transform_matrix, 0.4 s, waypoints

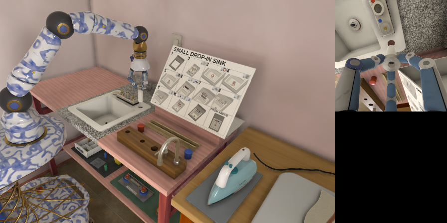R 555 -179 855, 0 -1 -100, 67 -74 1, 30, tips 0 -22 146, 21 12 146, -19 11 145. Base. Camera -181 -942 1340, 68 53 -51, 65 -76 6
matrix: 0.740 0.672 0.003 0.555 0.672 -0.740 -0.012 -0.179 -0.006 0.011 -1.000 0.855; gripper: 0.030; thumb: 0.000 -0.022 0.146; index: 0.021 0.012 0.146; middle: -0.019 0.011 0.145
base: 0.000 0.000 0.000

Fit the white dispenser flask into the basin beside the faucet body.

matrix: 0.730 0.684 -0.008 0.558 0.684 -0.730 -0.003 -0.177 -0.008 -0.004 -1.000 0.833; gripper: 0.015; thumb: 0.000 -0.003 0.136; index: -0.004 -0.004 0.131; middle: 0.005 -0.003 0.131
